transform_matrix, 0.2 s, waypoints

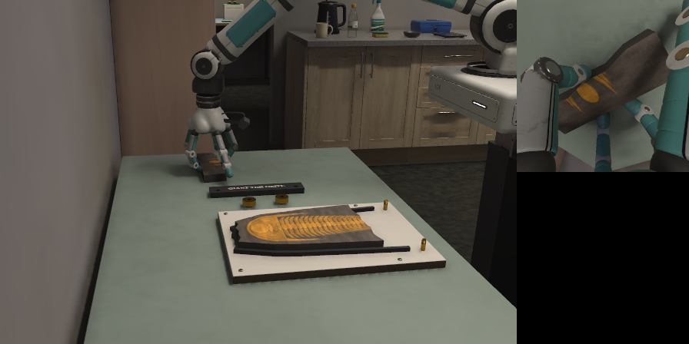R 686 -197 870, 0 0 -100, 100 4 0, 54, tips 0 -35 147, 107 -35 135, 20 29 146, -20 29 147, -107 -35 134. Base. Camera 778 1144 1332, -15 -93 -34, -99 16 1
matrix: -0.042 0.999 0.004 0.686 0.999 0.042 0.001 -0.197 0.001 0.004 -1.000 0.870; gripper: 0.054; thumb: 0.000 -0.035 0.147; index: 0.107 -0.035 0.135; middle: 0.020 0.029 0.146; ring: -0.020 0.029 0.147; little: -0.107 -0.035 0.134
base: 0.000 0.000 0.000

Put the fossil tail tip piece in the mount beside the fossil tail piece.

matrix: -0.043 0.999 0.005 0.686 0.999 0.043 0.001 -0.197 0.001 0.005 -1.000 0.876; gripper: 0.039; thumb: 0.000 -0.016 0.139; index: 0.101 -0.033 0.139; middle: 0.012 0.016 0.141; ring: -0.012 0.014 0.140; little: -0.101 -0.033 0.139
